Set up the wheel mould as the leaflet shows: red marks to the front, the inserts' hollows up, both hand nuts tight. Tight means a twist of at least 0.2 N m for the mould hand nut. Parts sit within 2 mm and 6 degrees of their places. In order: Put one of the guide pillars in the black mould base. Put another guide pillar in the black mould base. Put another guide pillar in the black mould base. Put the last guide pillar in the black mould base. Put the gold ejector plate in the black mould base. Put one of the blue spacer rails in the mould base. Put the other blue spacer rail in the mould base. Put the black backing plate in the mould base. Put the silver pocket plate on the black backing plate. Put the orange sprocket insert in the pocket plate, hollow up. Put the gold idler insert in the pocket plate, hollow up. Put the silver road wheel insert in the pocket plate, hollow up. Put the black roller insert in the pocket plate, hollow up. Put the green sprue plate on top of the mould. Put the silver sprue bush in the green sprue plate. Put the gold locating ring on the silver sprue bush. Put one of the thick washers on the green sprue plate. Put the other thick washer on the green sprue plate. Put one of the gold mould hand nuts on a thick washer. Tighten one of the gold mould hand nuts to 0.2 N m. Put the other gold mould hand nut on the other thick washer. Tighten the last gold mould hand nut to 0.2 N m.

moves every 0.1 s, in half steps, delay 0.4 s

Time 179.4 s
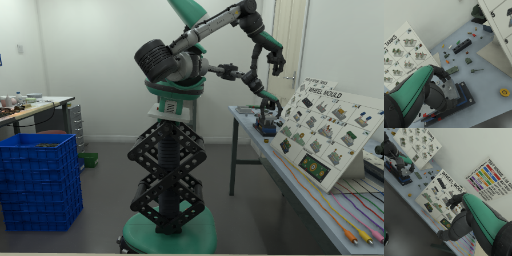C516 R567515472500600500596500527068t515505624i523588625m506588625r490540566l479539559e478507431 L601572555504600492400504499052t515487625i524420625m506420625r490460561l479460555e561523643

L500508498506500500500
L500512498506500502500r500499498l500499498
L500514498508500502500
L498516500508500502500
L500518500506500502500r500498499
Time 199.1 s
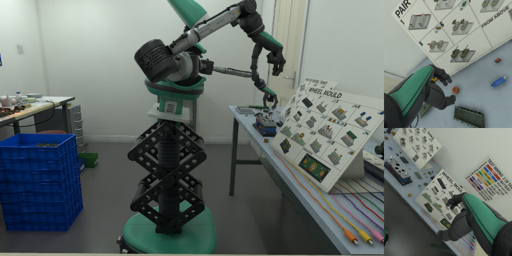C516 R567515472500600500596500527068t515505624i523588625m506588625r490540566l479539559e477507431 L635580667500600500400500499033t515477624i524429626m506429625r490460566l479461559e528517678

hold
hold
hold
hold
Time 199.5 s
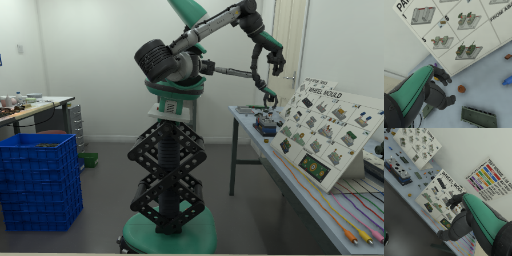C516 R567515472500600500596500527068t515505624i523588625m506588625r490540566l479539559e478507431 L636581670500600500400500499033t515477624i524429626m506429625r490460566l479461559e529518677

L502512492
L505526482498498500500
L507538478
L506540482
L502536492
L500528498e506502496
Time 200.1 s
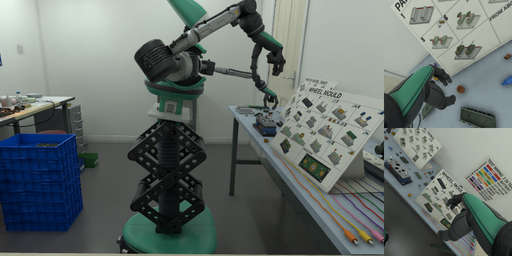C516 R567515472500600500596500527068t515505624i523588625m506588625r490540566l479539559e478507431 L636584668500600500400500499033t515477624i524429626m506429625r490460566l479461559e530519677

L498522500
L500516500
L500510500
hold
